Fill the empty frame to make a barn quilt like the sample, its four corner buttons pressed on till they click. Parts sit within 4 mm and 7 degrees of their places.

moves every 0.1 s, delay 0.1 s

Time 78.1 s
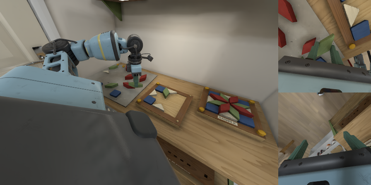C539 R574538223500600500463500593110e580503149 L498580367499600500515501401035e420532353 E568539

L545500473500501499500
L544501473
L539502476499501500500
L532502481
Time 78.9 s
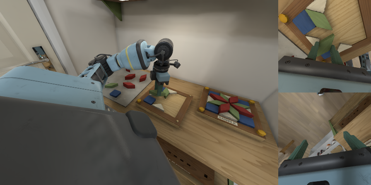C539 R574538223500600500463500593110e580503149 L526581350500600500513500401035e454551364 E568539

hold
hold
L501505501
L501510501
L501510501
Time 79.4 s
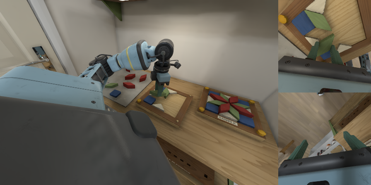C539 R574538223500600500463500593110e580503149 L526582350500600500513500401035e454551364 E568539

L500508501
L500508500
L500508500
L499506500
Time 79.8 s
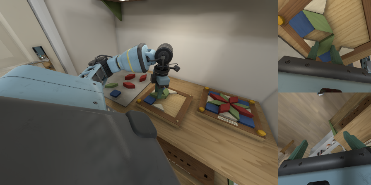C539 R574538223500600500463500593110e580503149 L526586351500600500513500401035e453551364 E568539

L498504500
L498502500
hold
hold
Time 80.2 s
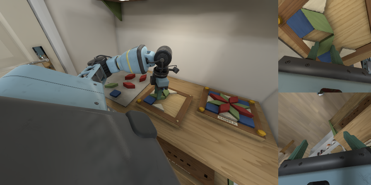C539 R574538223500600500463500593110e580503149 L526588351500600500513500401035e452551364 E568539

L499501500500500500510
hold
L500500501
hold
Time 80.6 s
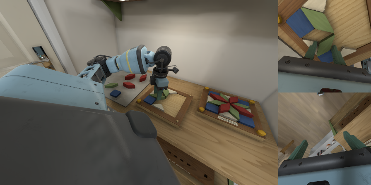C539 R574538223500600500463500593110e580503149 L525588351500600500513500401045e451551364 E568539

L500498500500500500504
L497491502500501500500
L492485505500502500500
L480487515500502500500
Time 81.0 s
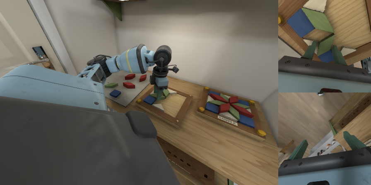C539 R574538223500600500463500593110e580503149 L524585351500600500512500401049e450550364 E568539

L469493523500502500500
L462498528500502500500
L461499528500502500500
L462500528500502500500e460474483
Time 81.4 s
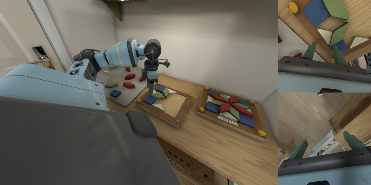C539 R574538223500600500463500593110e580503149 L513583360500600500510500400049e437542361 E568539

L463500528500502500500e465478482
L462500528500502500500e468480481
L462500527500502500500e474482482
L467501524500502500500e480487485
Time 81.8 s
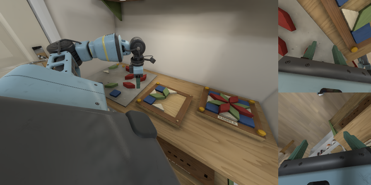C539 R574538223500600500463500593110e580503149 L494583373500600500506500400049e418529351 E568539

L474502519500502500500
L482503513
L488504509501501501500
hold
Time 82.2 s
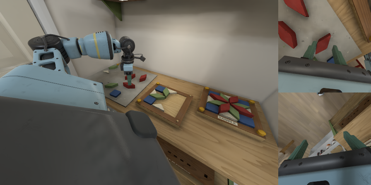C539 R574538223500600500463500593110e580503149 L484584381500600500504500400049e414527348 E568539

L498501502
hold
L500500500
L500501499
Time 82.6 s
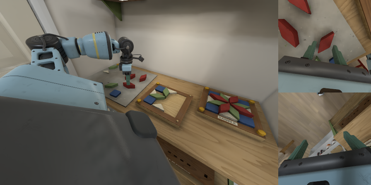C539 R574538223500600500463500593110e580503149 L483584382500600500503500400049e414526347 E568539

L500506499
L499511499
L500511500500501499500
L500507500
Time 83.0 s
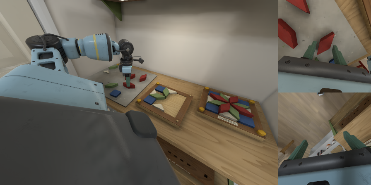C539 R574538223500600500463500593110e580503149 L483588381500600500503500400049e413526347 E568539

L500503500500500500500
hold
hold
L500500500500500500460
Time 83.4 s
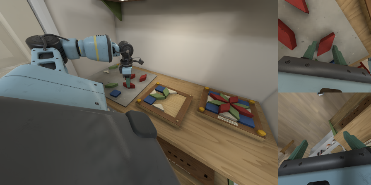C539 R574538223500600500463500593110e580503149 L483588381500600500503500400049e413526347 E568539

L500500500500500500460
L500500500500500500460
hold
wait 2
L500488500
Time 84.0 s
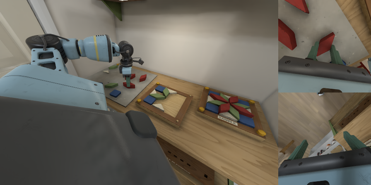C539 R574538223500600500463500593110e580503149 L483588381500600500503500400035e413526347 E568539

L502477498500501500500
L514474492500507500500
L529478486500513500500e519514516
L540487481500516501500
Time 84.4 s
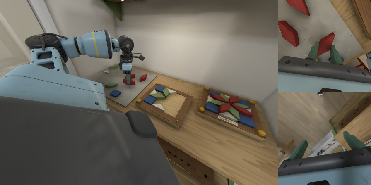C539 R574538223500600500463500593110e580503149 L486581380500600500499500400035e415526348 E568539

L546496478500516500500
L547500477499516500500
L547500477500516500500
L547501477500516500500
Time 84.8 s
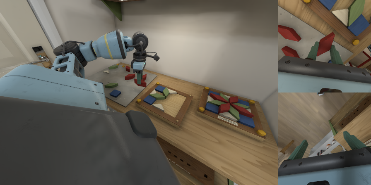C539 R574538223500600500463500593110e580503149 L507577370500600500472500404035e434540360 E568539

L546501478500516500500
L541501481500516500500
L533502484500516500500e539516504
L523503488500513500500e523506502
